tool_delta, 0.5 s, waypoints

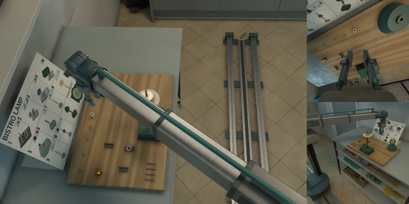R -329 1038 674, 1 100 0, 47 0 88, 29. Base. Camera 1218, -7 85 53, 100 8 0

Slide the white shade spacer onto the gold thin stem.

R545487612500501500500 B500500500
